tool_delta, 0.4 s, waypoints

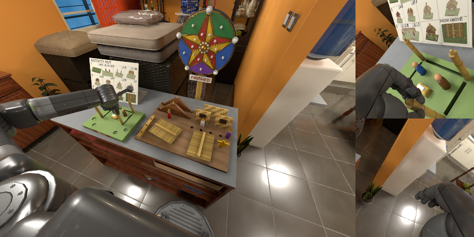R 504 147 145, 0 100 0, 50 0 87, 96, tips 15 -12 123, 21 106 124, 4 106 125, -13 107 122, -28 104 102. L -353 471 495, -4 100 6, 67 7 -74, 6, tips 15 -35 123, 24 -53 125, 5 -58 125, -11 -42 56, -22 -42 51. Base. Head 20 46. Camera 609, 0 73 68, 100 0 0

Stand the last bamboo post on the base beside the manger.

R500500500500500500500 L499500504500500500494t501486495i498506498m500508496r501500500l501501501 E500500
